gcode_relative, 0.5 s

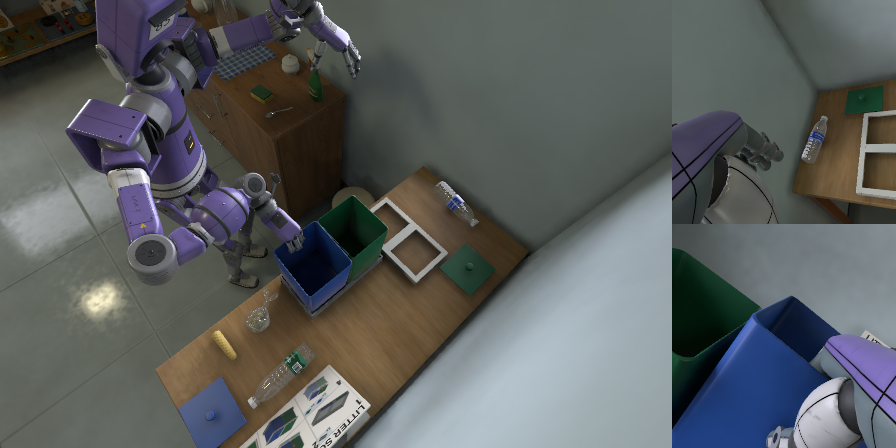R 451 -253 249, 17 -8 -98, 82 -54 18, 0, tips 15 40 124, 22 53 125, 4 52 125, -13 50 122. L 490 150 547, 0 0 -100, -100 0 0, 96, tips 15 12 123, 21 -106 124, 4 -106 125, -13 -107 122. Base. Camera 625 -656 1145, -6 48 -88, 98 17 2

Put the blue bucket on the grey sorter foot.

T1 G91 G1 X-0.7 Y-5.1 Z-8.6 A-1.2 B-0.3 C-0.4 S0.4
T1 M100 (thumb) 0.6 -0.2 1.0
T1 M100 (ring) 0.5 -0.4 -1.2
